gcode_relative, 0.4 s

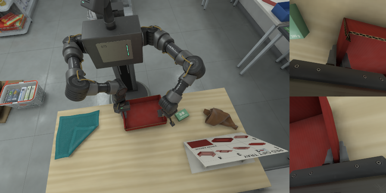R 473 -22 24, 44 0 -90, 0 -100 0, 10. L 502 269 33, -26 0 -97, 1 -100 0, 9. Base. Camera 826 97 995, -45 5 -89, 15 99 -2

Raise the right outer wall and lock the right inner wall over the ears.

T1 G91 G1 X0.7 Y0.1 Z3.9 A0.0 B0.0 C0.0 S9.2
T2 G91 G1 X0.7 Y0.2 Z0.5 A-0.1 B0.1 C0.1 S8.3
